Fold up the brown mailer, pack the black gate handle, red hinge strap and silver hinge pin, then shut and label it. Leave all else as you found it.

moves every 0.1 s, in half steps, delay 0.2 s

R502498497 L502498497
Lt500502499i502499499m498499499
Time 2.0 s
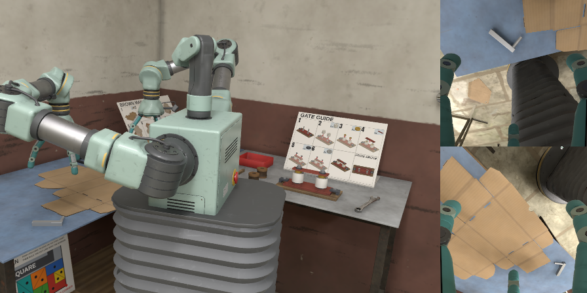C515 R440595620500600500476500403142t500418647i571541647m429541647e506514632 L386597540500600500524500597142t500582647i571459647m429459647e385545470

Lt500510495i509495495m491495495
R501496498 Lt500519488i517490489m483490489
Lt500523483i521488484m479488484
Lt500518485i516491486m484491486
Lt500509491
Lt500503497
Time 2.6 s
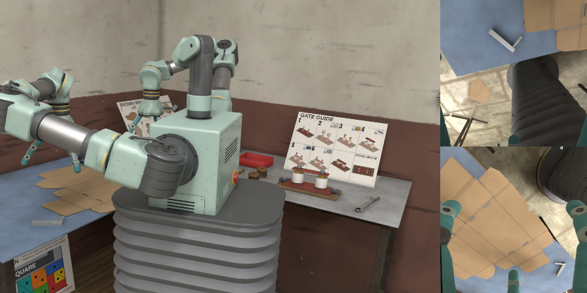C515 R440595620500600500476500403142t500418647i571541647m429541647e506514632 L386598540500600500524500597142t500604632i589449635m411449635e385545469

Li503498498m497498498
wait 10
R502492497 L501492498
R502478497e496482500 L501478498e501482503
R502462497e495466501 L501462498e501466503
R503454499e494454503 L502454497e499458502
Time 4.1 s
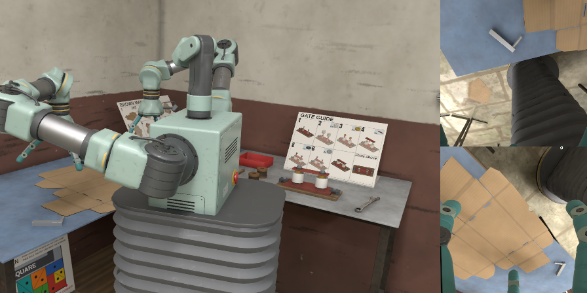C515 R440594620500600500476500403142t500418647i571541647m429541647e506514632 L386597540500600500524500597142t500609627i596445629m404445629e385545470

R504462498e494462503 L504462498e499466502
hold
hold
hold
R501496498
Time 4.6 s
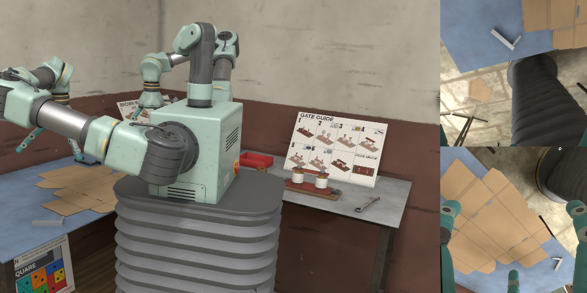C515 R440587620500600500476500403142t500418647i571541647m429541647e506506632 L386590540500600500524500597142t500609627i596445629m404445629e385538470

L502496497
hold
B500499498
B498492491
B494480478
B490466465
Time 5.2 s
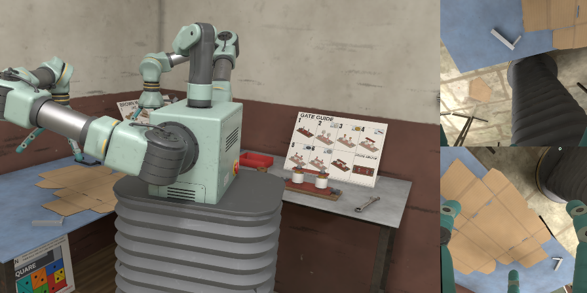C515 R440587620500600500476500403142t500418647i571541647m429541647e506507632 L386590540500600500524500597142t500609627i596445629m404445629e385538470

B487456453
B484448444
B482444439
B481444438
B482447441
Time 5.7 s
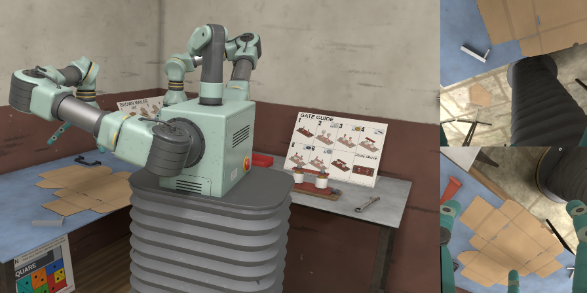C515 R465588641500600500464500407142t500418647i571541647m429541647e533507645 L401590569500600500536500593142t500609627i596445629m404445629e391538500

B485453448
B489461458
B492473470
B496486484
hold
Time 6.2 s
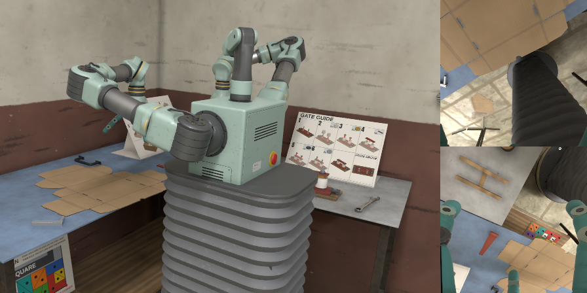C515 R507587667500600499447499416142t500418647i571541647m429541647e573506657 L431590608499600500554500584142t500609627i596445629m404445629e406538541

hold
hold
hold
hold
hold
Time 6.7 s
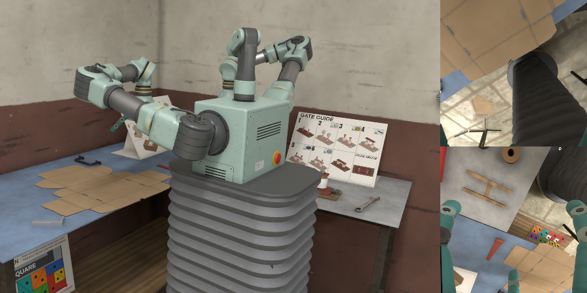C515 R512587668501600500444500417142t500418647i571541647m429541647e578506658 L434590612500600500556500583142t500609627i596445629m404445629e409538547

hold
hold
L473518479498472496500
L448540465493444492500
L431558451490420490500
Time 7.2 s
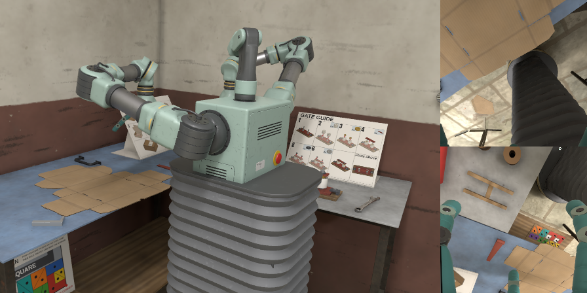C515 R513587670500600500444500417142t500418647i571541647m429541647e579507658 L435590613500600500556500583142t500609627i596445629m404445629e409538548

L431562444487414490500
L440562435486414492500
L449560429483414493500
L459558423482416494500
L467556421480416495500
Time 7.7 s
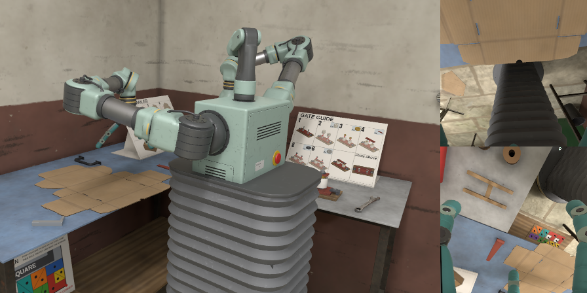C515 R512587669500600500444500417142t500418647i571541647m429541647e579507658 L423601604508600495508505600142t500609627i596445629m404445629e402548538

L478554418479416497500e478558439
L487550419476416498500e481562441
L499546418476418498500e486558441
R501496498 L507540421475418499500e489554443
L516538424472418500500e493548445
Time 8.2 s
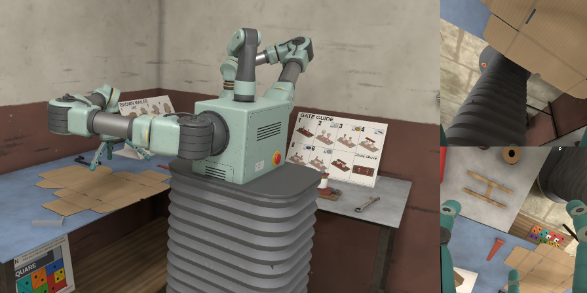C515 R513588669500600500444500417142t500418647i571541647m429541647e579507657 L416614587517598488448519583142t500609627i596445629m404445629e396560524

L525534429469418501500e496550451
L533528436468418503500
L539524441467420504500
L545520450466420503500
L550516457465422505500
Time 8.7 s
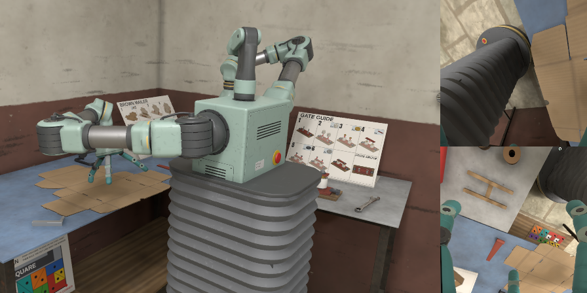C515 R513588669500600500444500417142t500418647i571541647m429541647e579507658 L420622572526595482411531533142t500609627i596444629m404445629e395571513

L556514468462422506500
L557510478461422507500
L559510490458422508500
L560508500458424508500
L560508512457426510500
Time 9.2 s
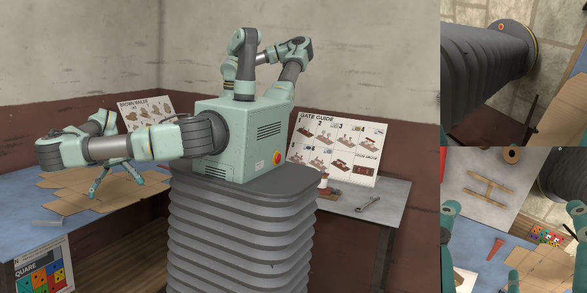C515 R513587669500600500444500417142t500418647i571541647m429541647e579507658 L430626563535590476409527470142t500609627i596444629m404444629e396581509

L557510521456426512500
L554512531454428512500
L550514538454430512500
L540514539459440511500
L529512533469454510500e523536544
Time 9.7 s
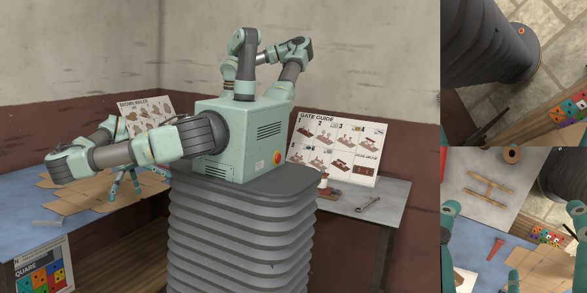C515 R513587669500600500444500417142t500418647i571541647m429541647e579507658 L443628566544585470439503421142t500609627i596444629m404444629e400592517

L517506519483472506500e516524528
L508502507492488502500
hold
hold
hold
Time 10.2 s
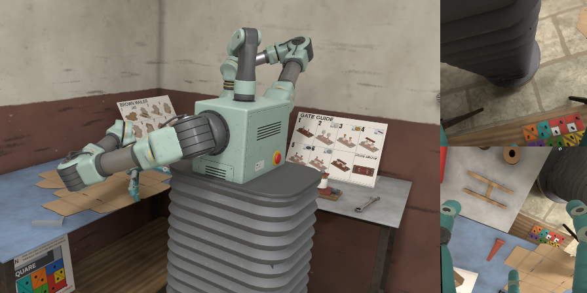C515 R513588669500600500444500417142t500418647i571541647m429541647e579507658 L449631572549580466467481407142t500609627i596444629m404444629e404599525

hold
hold
L502496497
hold
hold
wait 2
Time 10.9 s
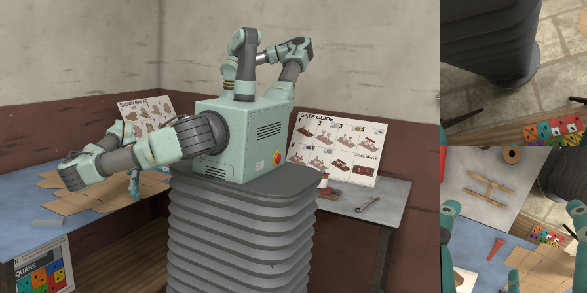C515 R513587669500600500444500417142t500418647i571541647m429541647e579507658 L449631572549580466467481407142t500609627i596444629m404444629e404599526

R503498499
R505498503499504502500
R509498508500508504500
R514498512499514506500
R518502520498518508500e532532509
R523506525495520509500e539544513
R527512529493524512500e545554514
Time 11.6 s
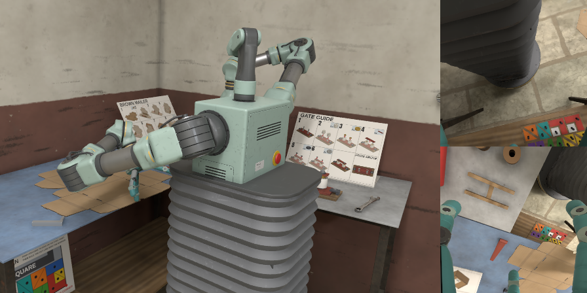C515 R514588671498600499440498420142t500418647i571541647m429541647e581508658 L449631572549580466467481407142t500609627i596444629m404444629e404599526

R529516533492528514500e545560514
R528524535490530513500e548570516
R525532533488532514500e545582522 L500498496
R520540533485532514500e539592525
R512548528483532513500e532602528
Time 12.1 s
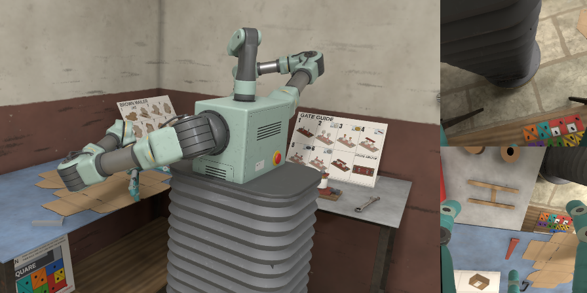C515 R519591679488599494426487434142t500418647i571541647m429541647e592520660 L449630572549580466467481407142t500609627i596444629m404444629e404599526

R502558524480528511500e521608531
R490566517478526510500e508616535
R476570514476524509500e491620539
R460572505475520507500e472620544
R443570499477514503500e454614547
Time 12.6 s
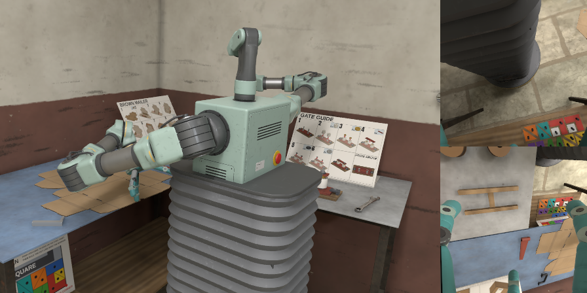C515 R520604684476596484416471454142t500418647i571541647m429541647e599541665 L449631572549580466467481407142t500609627i596444629m404444629e404599525

R429568491479510500500e435610548
R415562488481506496500e419598548 Le499498502
R404552482484504495500e403582548
R395540478488500493500e388568546
R386532473493496489500e374548545
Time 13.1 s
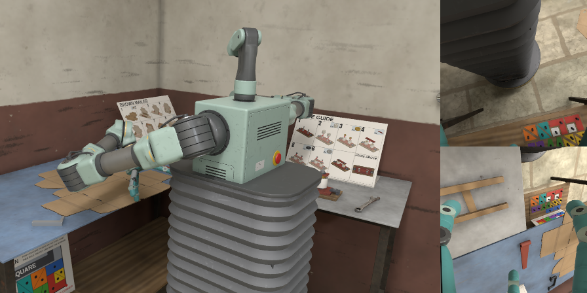C515 R507619684472591471412463468142t500418647i571541647m429541647e590564674 L449631572549580466467481407142t500609627i596444629m404444629e404599525

R391520474499494486500e372532537
R394508476505492484500e371510531
R397496478509492484500e375494525
R404486482513494485500e376480518
R412478484520494486500e385468512
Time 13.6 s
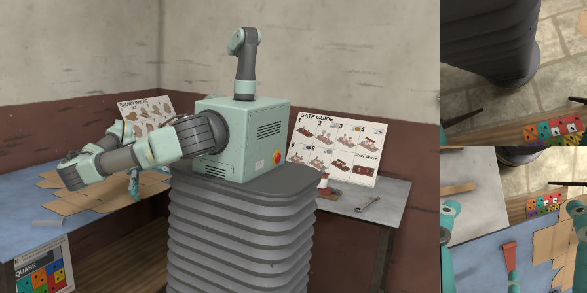C515 R483625679482592466411470467142t500418647i571541647m429541647e565574683 L449630572549580466467481407142t500609627i596444629m404444629e404599525

R419472488522494485500e393460505
R429468491526494487500e401454500
R438464496525496489500e408450495 Le500496504
R445464498527496490500e422450492
R453464501526498492500e430452489
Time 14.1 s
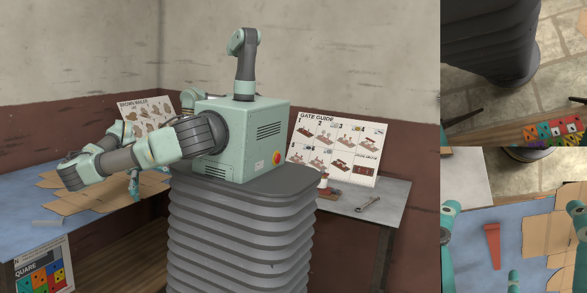C515 R465620677494598480410486459142t500418647i571541647m429541647e541567685 L449630572549580466467481407142t500609627i596444629m404444629e404599525

R461466503522498494500e442460489
R470468504519498495500e453464489
R477474503515498497500e464472491
R486480501513500498500e474478492
R491486499507500500500
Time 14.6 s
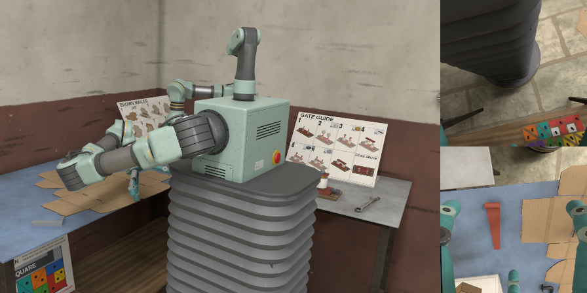C515 R456614679499600496410497456142t500418647i571541647m429541647e528557684 L449630572549580466467481407142t500609627i596444629m404444629e404599525

hold
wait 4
R502496497
R503494495
hold
hold
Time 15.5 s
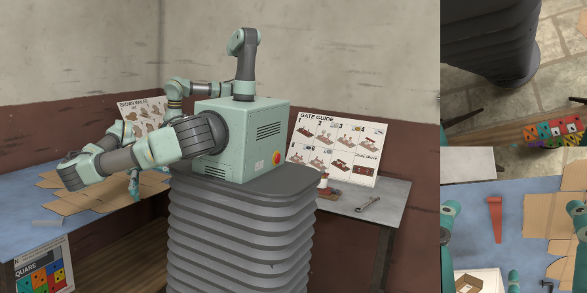C515 R455612679500600500410500456142t500418647i571541647m429541647e525554683 L449630572549580466467481407142t500609627i596444629m404444629e404599525

hold
R473514475t500502500i499499500m501499500 L503498499
R444530454t500510500i492495500m508495500 L503498502502498501500
R419546437t500512500i490494500m510494500
R414548434t500510500i491495500m509495500
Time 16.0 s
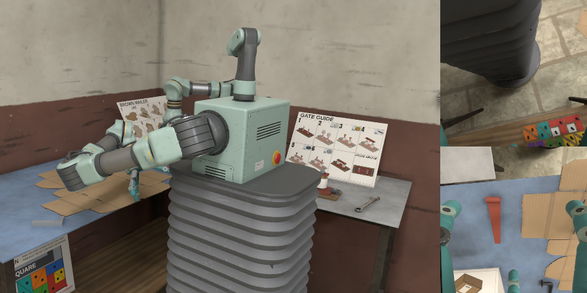C515 R453613677500600500410500456142t500420647i570540647m430540647e525554683 L449630572549580466467481407142t500609627i596444629m404444629e404599525

R415548435t500507499i491495499m509495499
R418548434t500506500i491495500m509495500 L502498497
R418548434t500505500i497498500m503498500
R418548434t500504500
R415548435t500504501i488493500m512493500
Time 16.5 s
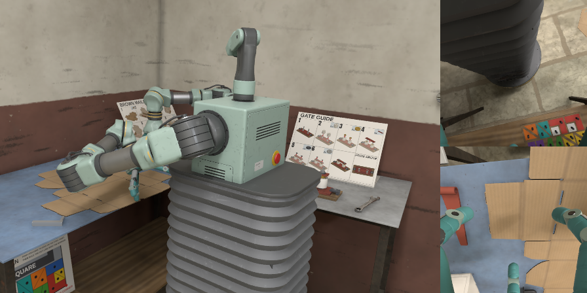C515 R435624664500600500410500456111t500435647i554531647m446531647e506561676 L449631573549581467468482407142t500609627i596444629m404444629e404599526

R417548436t500499500i498499500m502499500
R415548435t500501500i498499500m502499500
R420546438t500502499i504502499m496502499
R432538447
R448530458
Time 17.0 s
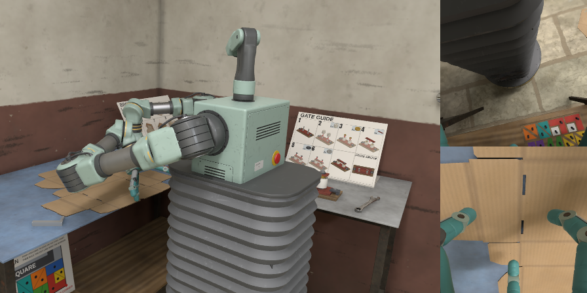C515 R416635650501600500410500456102t500438647i550529647m450529647e487568664 L449631573549581467468482407142t500609627i596444629m404444629e404599525

R471516474
hold
hold
hold
hold
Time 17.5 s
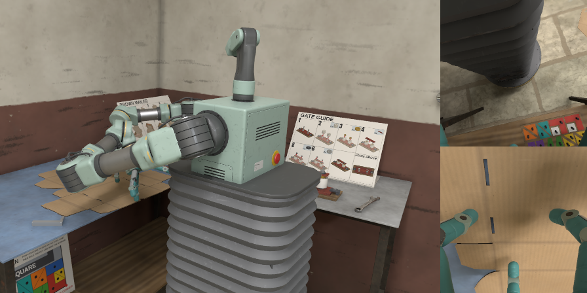C515 R407640644500600500410500456104t500440646i552530646m448530646e477572654 L449631572549581467468482407142t500609627i596444629m404444629e404599525

hold
hold
R503498502
hold
hold
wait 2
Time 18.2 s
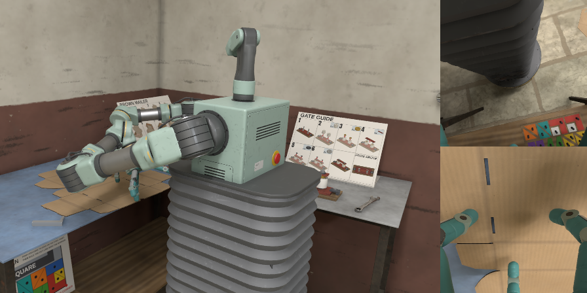C515 R407640644500600500410500456104t500440646i552530646m448530646e477573654 L449631572549581467468482407142t500609627i596444629m404444629e404599525

R501516498 L502498501500502500500
R500536500 L501502503
R500550500 L500522504
R500548500 L498540503
R501532498 L496536502
R505532499i499502501m500501501 L494520503
